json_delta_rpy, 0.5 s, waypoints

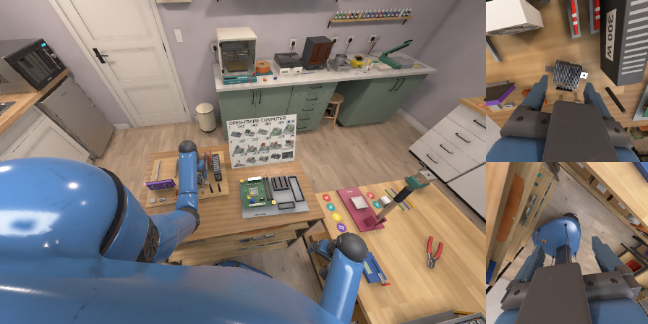R 300 -240 956, 0 0 -100, -26 -97 0, 94. L 487 434 937, 0 0 -100, 14 -99 0, 71. Base. Head 20 52. Camera 101 26 1703, 58 21 -79, 34 -94 0

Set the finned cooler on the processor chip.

{"right": {"position": {"x": 0.0, "y": -0.1, "z": 0.0}}, "left": {"position": {"x": 1.0, "y": 0.5, "z": -46.0}}, "base": {"forward": -0.1, "left": -0.1, "turn_left": 0.0}, "head": {"pan": -0.1, "tilt": 0.0}}
